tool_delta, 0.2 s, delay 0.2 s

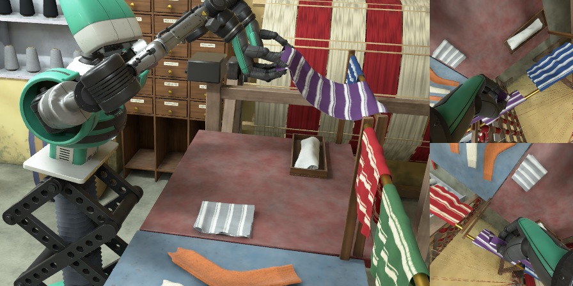R 171 260 1108, 98 11 -18, -11 99 3, 0, tips 15 43 122, 21 55 125, 4 52 124, -13 51 122, -27 53 110. L 221 260 1341, 98 12 -17, 12 -99 -3, 0, tips 15 -44 122, 22 -55 125, 4 -54 124, -13 -51 122, -27 -53 109. Base. Camera 1513, 1 39 92, 100 -3 0

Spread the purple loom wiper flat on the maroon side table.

R500496494498500500501t501505498i499496499m500499500r500500500l500500500 L500504494503501500501t501496498i499504499m500501500r500500500l500499500 B500500500
